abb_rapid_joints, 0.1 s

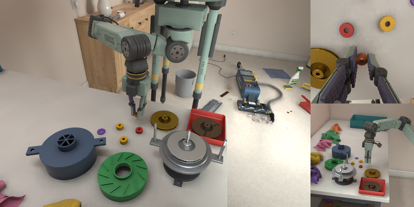R joints 70 103 -77 123 -72 94 -123, 612 -43 51, 0 0 -100, -3 -100 0, 18. Torso joints 513. Base. Camera 1104 176 489, -77 -23 -59, -32 95 4
MoveAbsJ [69.9,103.2,-76.6,122.5,-71.8,93.8,-123.4], vmax, fine, tool0;
g_MoveTo 17.5;
Set_torso [513.2];
Set_base [0.0,0.0,0.0];

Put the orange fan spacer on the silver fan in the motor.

MoveAbsJ [61.3,107.3,-74.3,115.2,-67.7,96.2,-120.7], vmax, fine, tool0;
g_MoveTo 12.0;
Set_base [0.1,0.0,0.0];
